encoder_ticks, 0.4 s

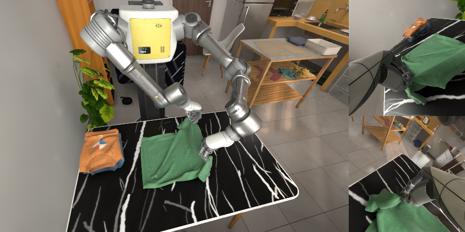R joints 102 19 -126 98 16 5 76, 491 152 851, 0 0 -100, -13 99 0, 0, tips 18 47 134, 27 55 136, 6 47 132, -11 52 132. L joints 59 38 -49 68 102 -70 -62, 721 150 851, 0 -8 -100, 1 100 -8, 0, tips 18 -49 132, 26 -61 136, 8 -56 135, -11 -52 132. Torso joints 716. Base. Camera 1094 -113 1461, -71 20 -67, 23 97 4
3206,2269,609,3162,2228,2107,2915,0,18,47,134,27,55,136,6,47,132,-11,52,132,2719,2479,1487,2824,3209,1251,1344,0,18,-49,132,26,-61,136,8,-56,135,-11,-52,132,716,0,0,2048

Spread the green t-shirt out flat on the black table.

3227,2332,616,3220,2217,2107,2912,0,24,90,108,17,27,121,5,42,128,-11,52,131,2739,2481,1487,2868,3194,1262,1423,0,23,-84,110,20,-34,122,6,-44,128,-11,-52,132,716,0,0,2048
